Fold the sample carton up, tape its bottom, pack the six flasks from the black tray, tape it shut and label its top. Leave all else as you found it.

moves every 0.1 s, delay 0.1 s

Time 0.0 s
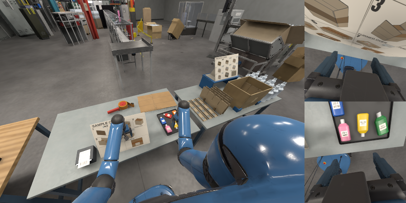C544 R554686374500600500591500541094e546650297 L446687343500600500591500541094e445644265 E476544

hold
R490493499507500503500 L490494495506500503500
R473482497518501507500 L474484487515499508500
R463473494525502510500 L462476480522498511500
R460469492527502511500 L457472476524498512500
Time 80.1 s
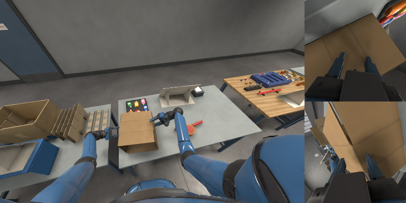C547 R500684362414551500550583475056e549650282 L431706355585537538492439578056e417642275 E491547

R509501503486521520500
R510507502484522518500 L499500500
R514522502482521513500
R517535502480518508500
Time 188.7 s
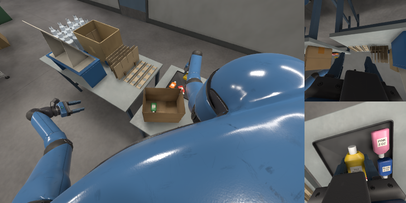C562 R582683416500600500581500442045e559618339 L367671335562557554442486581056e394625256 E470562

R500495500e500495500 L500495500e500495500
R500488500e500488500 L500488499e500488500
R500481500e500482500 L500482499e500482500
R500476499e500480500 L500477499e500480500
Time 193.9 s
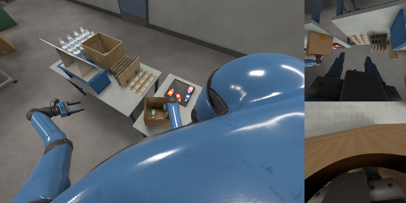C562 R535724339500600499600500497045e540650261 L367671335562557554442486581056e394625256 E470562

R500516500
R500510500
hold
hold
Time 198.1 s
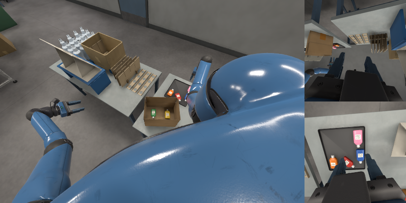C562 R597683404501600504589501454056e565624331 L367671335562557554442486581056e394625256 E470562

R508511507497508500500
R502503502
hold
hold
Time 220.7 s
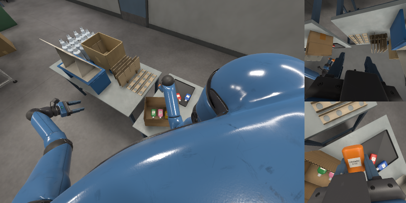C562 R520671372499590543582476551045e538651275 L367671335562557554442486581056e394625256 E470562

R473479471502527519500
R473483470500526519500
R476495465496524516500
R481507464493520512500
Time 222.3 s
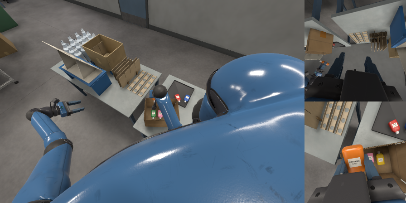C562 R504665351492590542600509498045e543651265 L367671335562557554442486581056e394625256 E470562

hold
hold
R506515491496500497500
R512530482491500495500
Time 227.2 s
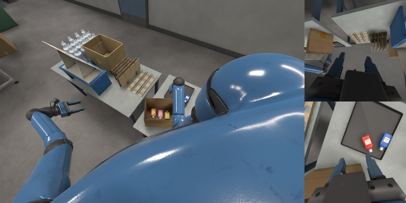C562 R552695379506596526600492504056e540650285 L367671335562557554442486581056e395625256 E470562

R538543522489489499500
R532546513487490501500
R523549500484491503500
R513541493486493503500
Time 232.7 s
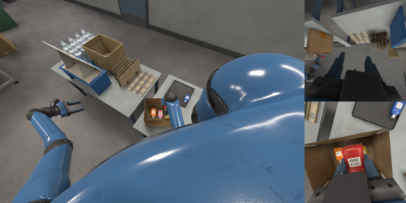C562 R526687340501598520600500497045e543649254 L367671335562557554442486581056e395625256 E470562

R507558496484500501500
R515556497490500500500
R522551498496500500500
R517539497499500500500
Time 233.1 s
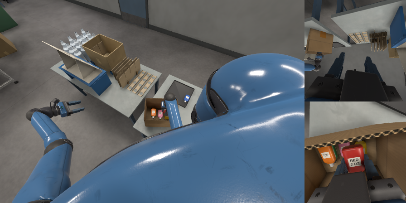C562 R531713338500600500600500497045e540650259 L367671335562557554442486581056e395625256 E470562

R507525498
R501517500
R500516500
R500511500
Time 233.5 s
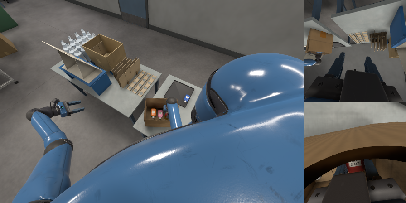C562 R534725338500600500600500497045e540650261 L367671335562557554442486581056e394625256 E470562

hold
hold
hold
R500500500500500500514
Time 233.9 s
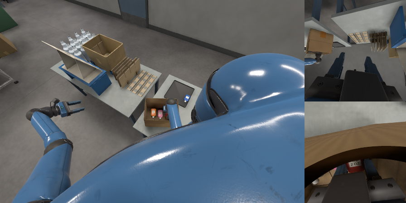C562 R534727338500600500600500497045e540650260 L367671335562557554442486581056e394625256 E470562

R500500500500500500511
hold
hold
R500498500
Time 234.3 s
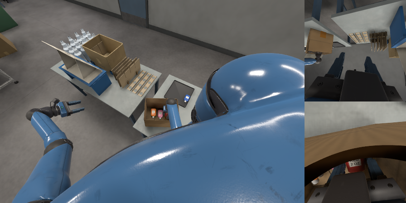C562 R534727338500600500600500497059e540650260 L367671335562557554442486581056e394625256 E470562

R498481500
R494461500
R488451501501500500500
R481451501503500500500
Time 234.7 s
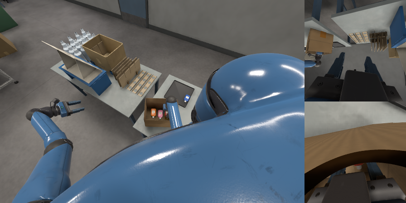C562 R532712339500600501600500497056e540650259 L367671335562557554442486581056e394625256 E470562

R483451502507500500500
R490449503512500500500
R496446504515500500500
R499447505516501500500
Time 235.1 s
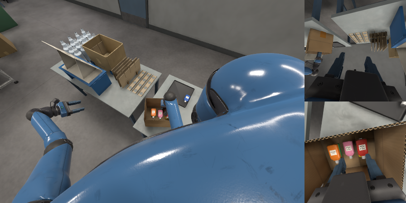C562 R527690340501598518600500497056e543649253 L367671335562557554442486581056e395625256 E470562

R512458518514507500500
R529473533510514500500
R544491539505518500500
R552507537500519500500
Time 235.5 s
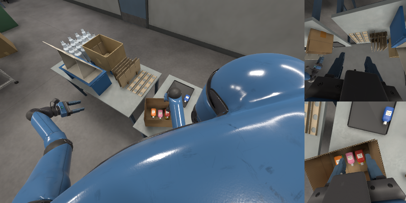C562 R538677352505595532598502479056e540650259 L367671335562557554442486581056e395625257 E470562

R554517535498517500500
R553521535498514500500
R550524534498512500500
R548528532497510500500
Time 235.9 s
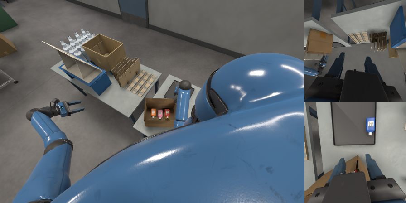C562 R561686367511596527591502458056e539651275 L367671335562557554442486581056e394625256 E470562

R547533530495508501500
R545536529493507503500
R540539525491505504500
R535540520490504504500
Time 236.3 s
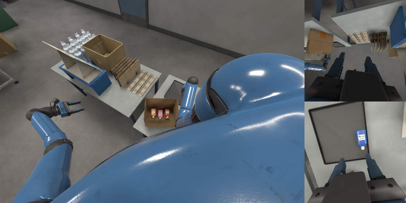C562 R580702379509598515586500449056e548648296 L367671335562557554442486581056e395625256 E470562

R526541513490502505500
R516542506490500506500
R508535501492499505500
R503518499
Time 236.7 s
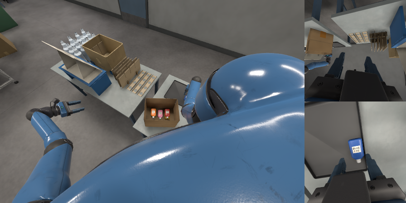C562 R588720383501600500585500448056e556640312 L367671335562557554442486581056e394625256 E470562

hold
R499499499500500500500
R500499499
hold
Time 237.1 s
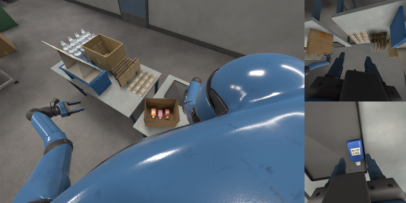C562 R589720383500600500585500448056e557639313 L367671335562557554442486581056e395625256 E470562

R500505500
R501514501
R502521501500501500500
R501524501
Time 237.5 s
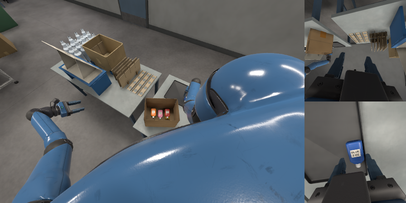C562 R589726383500600500585500447056e558638316 L367671335562557554442486581056e394625256 E470562

R500520500
R500510500
hold
hold
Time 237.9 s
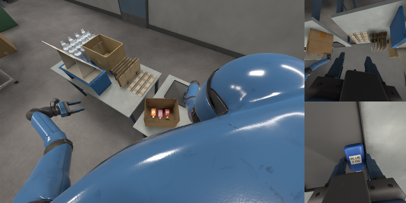C562 R589731383500600500585500447056e560635319 L367671335562557554442486581056e395625256 E470562

hold
R500501499500500500460
R500501499500500500460
R500501499500500501460
hold
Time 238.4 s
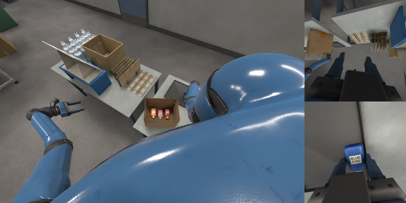C562 R589731383501600500585499447056e560635319 L367671335562557554442486581056e395625256 E470562

hold
R499501500500500500460
R499501500500500500490
R500501500500500500490
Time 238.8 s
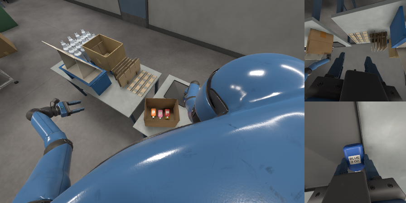C562 R589731383500600500585500447045e560635319 L367671335562557554442486581056e394625256 E470562

R500494500500500500490
R500475500
R500464500
R500476499
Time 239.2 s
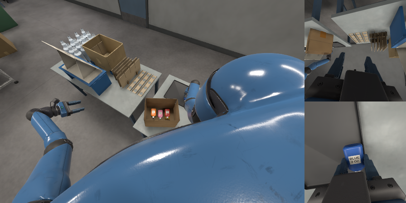C562 R589724383500600500585500447045e557639313 L367671335562557554442486581056e394625256 E470562

R500492499
hold
hold
hold
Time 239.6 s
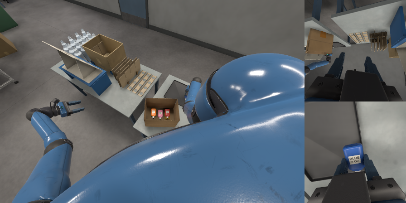C562 R589720383500600500585500447045e557639313 L367671335562557554442486581056e394625256 E470562

hold
hold
R497481509509498497500
R493462518517497493500
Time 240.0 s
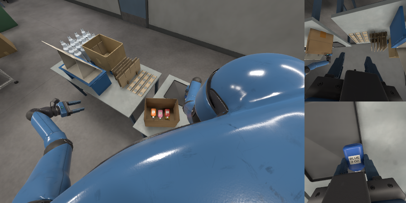C562 R589720384501600502585500447045e556641311 L367671335562557554442486581056e394625256 E470562

R483454514519495492500
R473453506519494493500
R464454496517493494500
R457457486512493496500
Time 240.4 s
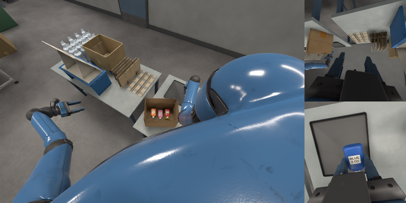C562 R580700389511595530589504455045e546648293 L367671335562557554442486581056e394625256 E470562

R453462478508494498500
R450467474506493499500
R449471472504492499500
R447474470502491500500
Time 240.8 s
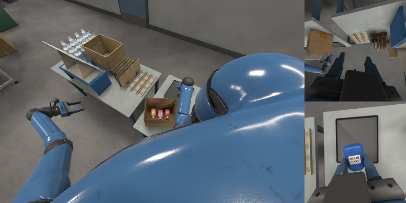C562 R559683379511590542593506465045e539651276 L367671335562557554442486581056e394625256 E470562

R446477467501489501500
R446481465500488501500
R446486463498487501500
R447491460495486500500
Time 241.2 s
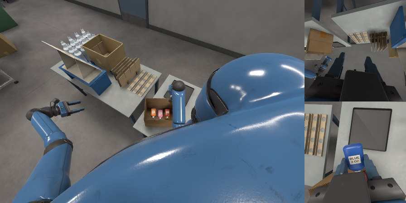C562 R535674364504589545598506481045e540650263 L367671335562557554442486581056e395625256 E470562

R456502454491488499500
R470516448486492497500
R484519457487495497500
R494510479493498498500
